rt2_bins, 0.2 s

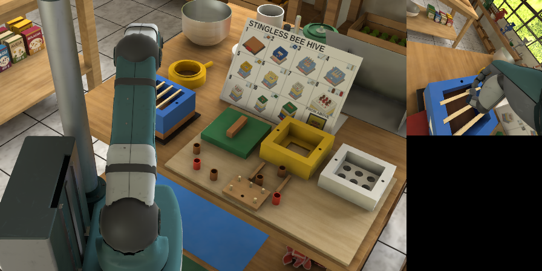R 43 726 144, 1 -1 -100, -1 100 -1, 0, tips 18 35 106, 19 54 108, 7 45 64. Base. Camera 157 -578 1053, 4 75 -66, 100 -2 4

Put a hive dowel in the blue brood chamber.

0 118 142 124 128 128 131 255 128 128 128 128 128 128 128 128 128 128 128 128
